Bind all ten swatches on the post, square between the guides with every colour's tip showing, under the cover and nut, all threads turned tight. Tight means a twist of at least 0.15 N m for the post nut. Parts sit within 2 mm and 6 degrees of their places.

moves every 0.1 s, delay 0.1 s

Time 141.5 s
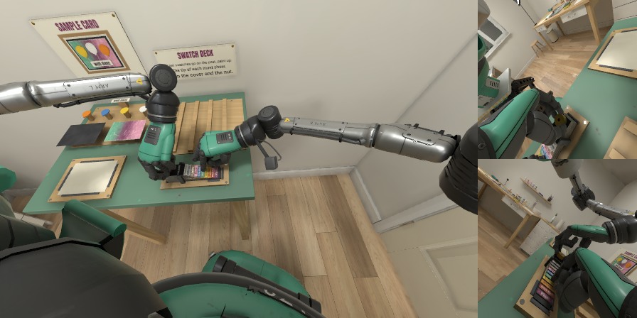C555 R469603314451586491415450484000t521544580i517548625m506544574r490540566l478539560e572545275 L444596312501600500546500589018t516469624i524437625m507436625r491459558l479460553e388532293 E523547

L500499499500548501500m499506498r499499499l500499499
L500499499500524501500
hold
Lt498490497r500498499l500500499
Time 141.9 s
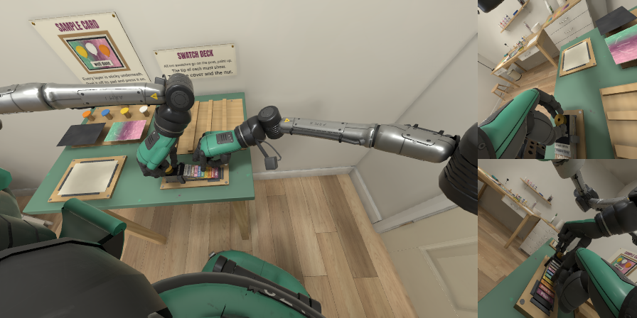C555 R469603314451586491415450484000t521544580i517548625m506544574r490540566l478539560e572545275 L445596312500600500586500551017t516469624i524437625m506437625r490458557l478458552e392532298 E523547

hold
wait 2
L500499499500503500500t498493498i500503499m500504499
L500499499500501500500t499498500i500501500m500501500
L500499500501480500500t500501500i500499500m500499500
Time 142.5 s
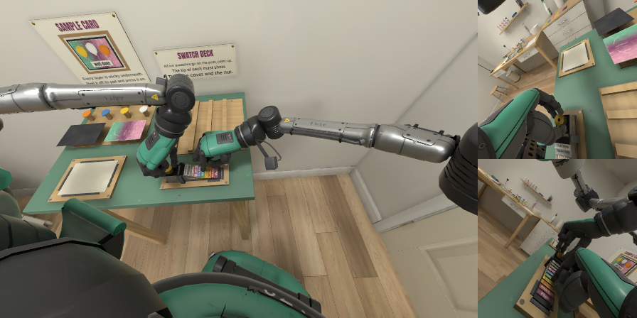C555 R469603314451586491415450484000t521544580i517548625m506544574r490540566l478539560e572545275 L445596312500600500587500550018t516470624i524437625m506437625r490457556l478458551e392532298 E523547

L499500500501454500500t500501500i500498500m500498500
L499500500500439499500t500502500i500498500m500498500
L499500501499436499500i500498500m500498500
L499500501500436499500
